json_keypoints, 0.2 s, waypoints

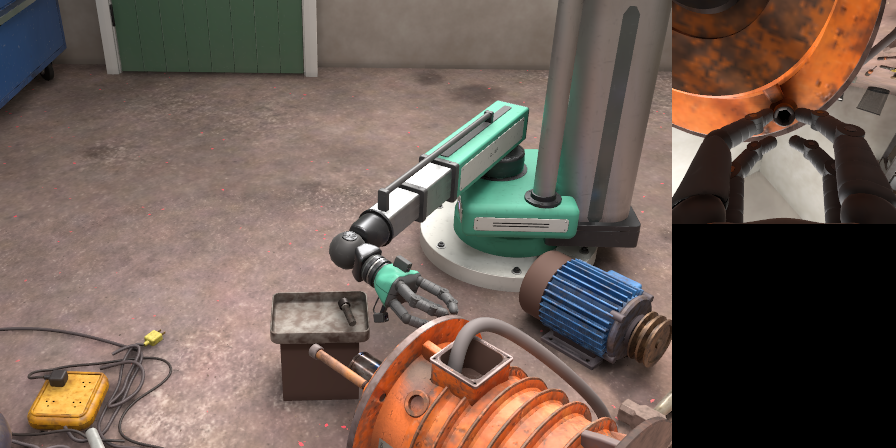R 234 762 311, -73 68 -13, -62 -72 -31, 22, tips 19 -18 147, 18 20 147, -18 13 147, -18 -17 146. Camera 349 1907 1184, 6 -86 -51, -100 -6 -1
{"arm": {"points": [321.4, 681.4, 326.2, 247.0, 777.4, 317.0, 221.4, 747.4, 304.2], "thumb": [18.6, -18.0, 146.9], "index": [18.4, 19.6, 146.6], "middle": [-18.4, 13.2, 146.7], "ring": [-18.4, -16.6, 146.4]}}

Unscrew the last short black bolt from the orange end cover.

{"arm": {"points": [321.0, 681.7, 326.0, 246.6, 777.6, 316.0, 221.1, 747.5, 303.0], "thumb": [18.6, -19.0, 146.9], "index": [18.4, 18.6, 146.2], "middle": [-18.4, 11.1, 146.6], "ring": [-18.4, -12.8, 146.5]}}
